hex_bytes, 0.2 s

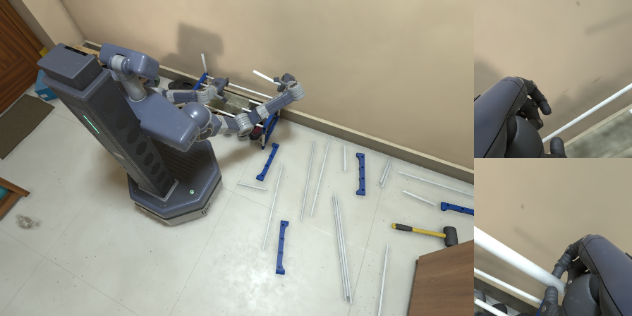R 170 1140 1058, -39 86 33, 34 -20 92, 2, tips 18 34 106, 18 58 108, 6 45 63, -10 43 56, -22 42 51. L -129 1207 1105, 19 90 39, -40 43 -81, 19, tips 17 -23 107, 17 -71 107, 6 -43 74, -10 -40 66, -21 -39 60. Base. Camera 1586, -5 88 48, 100 5 0

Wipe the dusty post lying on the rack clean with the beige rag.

8E473898B9747108BDFFF800800800800800800800800800800800800800800800800800800800800800CE0800800800800800800800800800800800800800800800800800800
